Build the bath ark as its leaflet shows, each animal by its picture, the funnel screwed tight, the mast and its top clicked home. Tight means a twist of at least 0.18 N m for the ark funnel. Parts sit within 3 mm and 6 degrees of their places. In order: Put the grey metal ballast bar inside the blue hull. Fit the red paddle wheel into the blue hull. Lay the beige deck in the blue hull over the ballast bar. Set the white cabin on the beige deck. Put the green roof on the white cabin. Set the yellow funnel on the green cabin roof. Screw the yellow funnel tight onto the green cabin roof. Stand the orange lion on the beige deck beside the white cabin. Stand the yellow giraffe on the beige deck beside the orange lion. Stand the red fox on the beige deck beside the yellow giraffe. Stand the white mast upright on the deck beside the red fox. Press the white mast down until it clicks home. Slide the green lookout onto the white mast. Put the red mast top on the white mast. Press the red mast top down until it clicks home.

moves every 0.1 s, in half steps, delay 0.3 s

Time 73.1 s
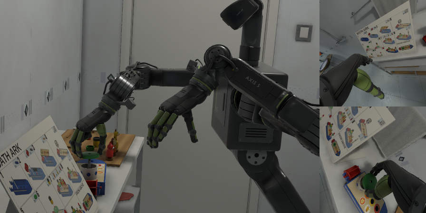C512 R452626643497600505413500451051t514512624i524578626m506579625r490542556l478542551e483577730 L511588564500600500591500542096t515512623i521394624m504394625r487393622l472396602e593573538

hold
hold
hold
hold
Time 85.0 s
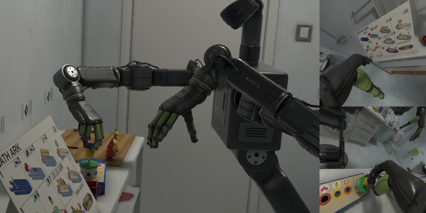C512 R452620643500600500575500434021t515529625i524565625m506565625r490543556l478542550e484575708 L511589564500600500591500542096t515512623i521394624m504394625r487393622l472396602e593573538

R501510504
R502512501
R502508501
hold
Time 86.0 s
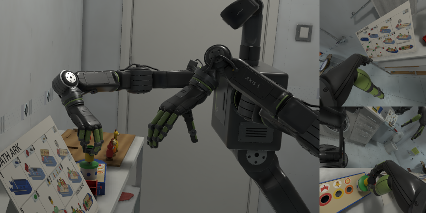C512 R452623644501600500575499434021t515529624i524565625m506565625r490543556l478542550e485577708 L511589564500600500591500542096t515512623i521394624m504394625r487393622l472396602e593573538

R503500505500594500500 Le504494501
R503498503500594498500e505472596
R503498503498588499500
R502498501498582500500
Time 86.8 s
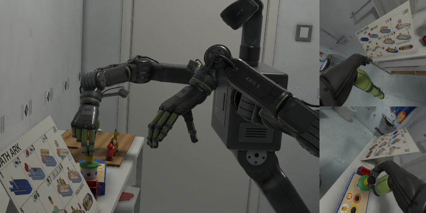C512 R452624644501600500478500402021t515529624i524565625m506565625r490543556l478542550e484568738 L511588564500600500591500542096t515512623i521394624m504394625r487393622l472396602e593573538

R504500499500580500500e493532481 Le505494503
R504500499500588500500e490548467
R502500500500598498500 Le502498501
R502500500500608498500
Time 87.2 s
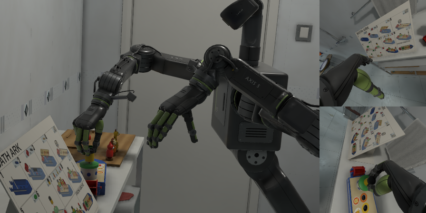C512 R452624644501600499431500427021t515529624i524565625m506565625r490543556l478542550e484565736 L511589564500600500591500542096t515512623i521394624m504394625r487393622l472396602e593573538

R504500499501612498500
R504500499501608498500t504518495e505502394
R504500499501590498500
R504500499501568498500
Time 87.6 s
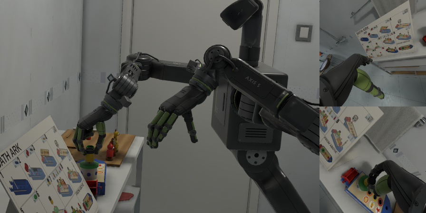C512 R452624643500600499400500503021t514529624i524564625m506565625r490543556l478542550e483569721 L511588564500600500591500542096t515512623i521394624m504394625r487393622l472396602e593573538

R504500501501536498500
R504500501500512498500
hold
hold
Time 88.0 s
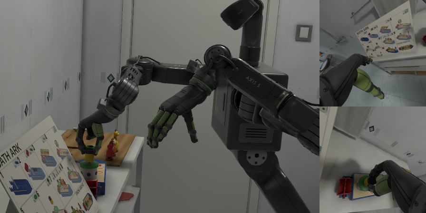C512 R452624643499600499414499551021t514529624i524564625m506565625r490543556l478542550e485570707 L511589564500600500591500542096t515512623i521394624m504394625r487393622l472396602e593573538

R504498499502494500500t504513497i499493498m500494498
R504498499500486500500t501504499i500498499m500498499
R504496499500466500500t500499500i500501500m500501500
R502496501500444500500t499496500i500503500m500503500e493488547
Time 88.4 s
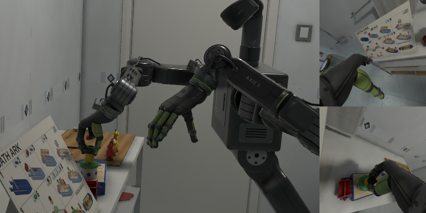C512 R452624643499600499414500551021t515529624i524565625m506565625r490543556l478542550e485570707 L511588565500600500591500542096t515512623i521394624m504394625r487393622l472396602e593573538

R502496501498418500500t500494500i500505500m500505500
R503496503498398500500t500489500i500510500m500510500r500497503l500499501
R503498505500390500500t500492500i500507500r500498506l501498505e501500595
R501498506500390500500t500496500m501505500r500499505l500498504
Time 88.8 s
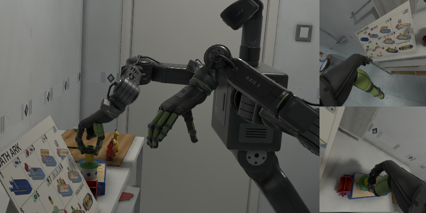C512 R452624643499600499401500512028t514525624i524568625m506568625r490543556l478542550e483568718 L511589564500600500591500542096t515512623i521394624m504394625r487393622l472396602e593573538

R501496506498402500500m501500500r500500503l501499506e508498564
R499494504496414501500r500501504 Le504494501
R499496504498420500500l501500504
R499498504498422500500l500500502
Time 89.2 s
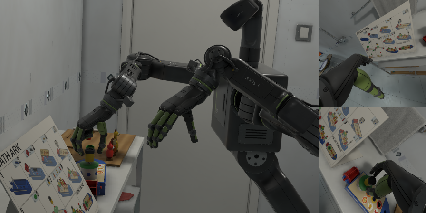C512 R453624643501600500417501445043t515518624i524575625m506576625r490541561l478540555e484568735 L511588565500600500591500542096t515512623i521394624m504394625r487393622l472396602e593574538

R499502504498424500500r500500502
R499496504499424502500
R501498504500418502500r500499501e494554460
R501498504500412500500l500500501
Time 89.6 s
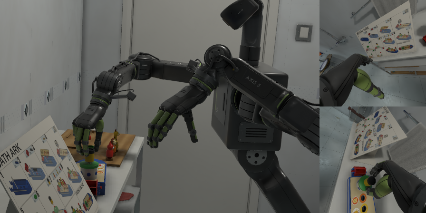C512 R452624644501600499462500408042t515518624i524575625m507575625r490541564l479539559e484573739 L511589564500600500591500542096t515512623i521394624m504394625r487393622l472396602e593573538

R502500501498420500500
R502498501499436502500
R503498503500458502500
R501498504500478500500
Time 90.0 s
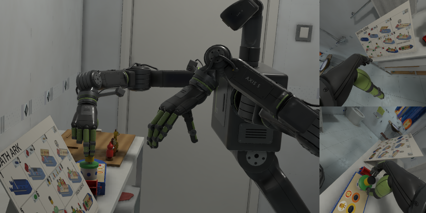C512 R452624644502600499528499404042t515518624i524575625m507575625r490540566l478539560e483581728 L511589564500600500591500542096t515512623i521394624m504394625r487393622l472396602e593573538

hold
R500498502500498502500
hold
R502498501
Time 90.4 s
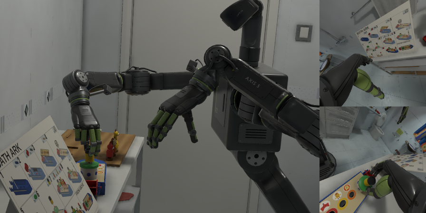C512 R452624644502600500547499412042t515518624i524575625m507575625r490540566l478539560e483582722 L511589564500600500591500542096t515512623i521394624m504394625r487393622l472396602e593573538

R502498501500500500500
hold
Rt500503500i500498500m500498500
R502498501t500505500i500495500m500495500
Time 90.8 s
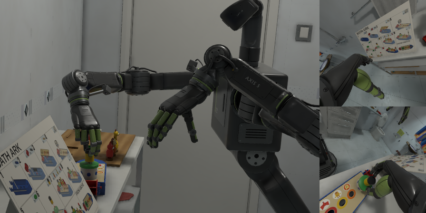C512 R452624644501600500547499412042t515518624i524575625m507575625r490540566l478539560e483581722 L511589564500600500591500542096t515512623i521394624m504394625r487393622l472396602e593573538

R503500497500500502500t500505500
R505500497t500505500i500495500m500495500
R504498499t500505500i500495500m500495500
Rt500504500i500495500m500495500
Rt500499500i500495500m500495500
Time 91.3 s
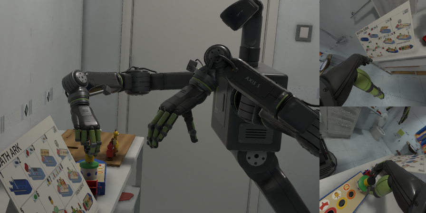C512 R452624643501600500547500412032t515523624i524570625m507570625r490540566l478539560e483582722 L511589564500600500591500542096t515512623i521394624m504394625r487393622l472396602e593573538

Rt500499500i500495500m500495500
Ri500495500m500495500
Rt500503500i500499500m500499500
Rt501510498i499497499m499497498r500500499l501500499
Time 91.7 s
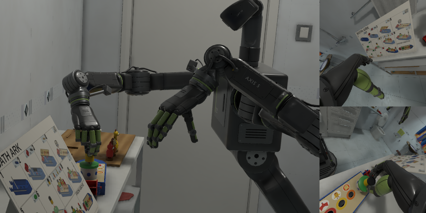C512 R452624643501600500547500412025t515524625i524564625m507564625r490540566l478539560e483581722 L511589564500600500591500542096t515512623i521394624m504394625r487393622l472396602e593573538

Rt501517496i499495498m499495497r500500497l501500497
Rt501519494i498492497m499492496
R502498501498518500500t501517495r500500497
R500496502498544500500t501517495i499490497m500491497r500500497l500500498
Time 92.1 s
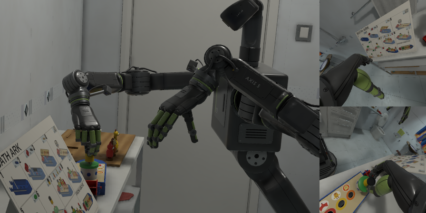C512 R452624643501600500547500412022t515526624i524563625m506563625r490540564l479539558e483582722 L511589564500600500591500542096t515512623i521394624m504394625r487393622l472396602e593573538

R500496502500566502500t501515497i499492498m500493498l500500498e500480560
R500496502500578500500r500500497l500500498
R500496502500582500500r500500497l500501498
R500496502500582498500t502516495i498491497m500491496l500501498e502456534
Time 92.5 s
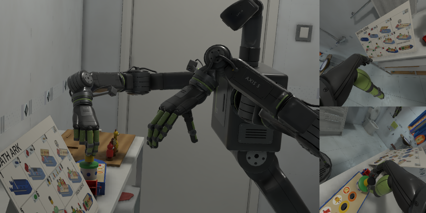C512 R452624643500600500520500402021t514527624i524563625m506563625r491540561l479540556e483580730 L511588564500600500591500542096t515512623i521394624m504394625r487393622l472396602e593573538

R500498502498578499500r499501498l500501498
R500498502498578499500t503517495r499501498l500501498e501482504 Le502498500
R501496504500580498500l500501498
R501496504500584500500
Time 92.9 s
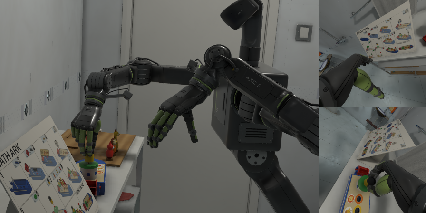C512 R452624643500600500456500410021t514527624i524563625m506563625r490541558l478541553e484572738 L511589564500600500591500542096t515512623i521394624m504394625r487393622l472396602e593573538

R501498504502590500500m499491497r500502499
R500498502500602498500
R503498503500612498500
R503498503500616500500
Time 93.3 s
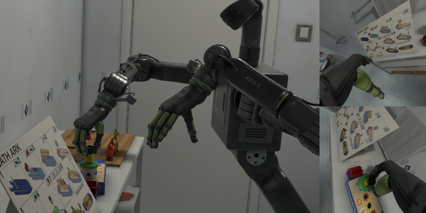C512 R452624643500600500411500455021t514527624i524563625m506563625r490542556l478542551e483570733 L511589564500600500591500542096t515512623i521394624m504394625r487393622l472396602e593573538

R503498503502608500500e507498402
R503498503501586498500
R503498503501560498500
R503498503500530500500
